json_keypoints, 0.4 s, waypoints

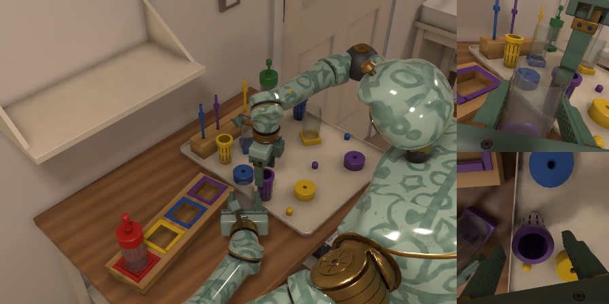R 479 -95 97, 0 0 -100, 22 -97 0, 70. L 478 -2 83, 59 -79 -13, -80 -60 1, 54. Base. Camera -66 707 1017, 48 -58 -66, -79 -61 -4
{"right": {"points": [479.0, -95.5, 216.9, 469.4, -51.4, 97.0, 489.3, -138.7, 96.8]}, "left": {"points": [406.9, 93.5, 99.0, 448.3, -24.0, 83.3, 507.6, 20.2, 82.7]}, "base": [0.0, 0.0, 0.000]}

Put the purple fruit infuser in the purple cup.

{"right": {"points": [479.0, -96.7, 213.7, 473.4, -71.2, 93.9, 484.8, -119.4, 93.4]}, "left": {"points": [406.8, 93.4, 98.7, 452.3, -21.1, 83.0, 503.6, 17.3, 82.6]}, "base": [0.1, 0.1, 0.000]}
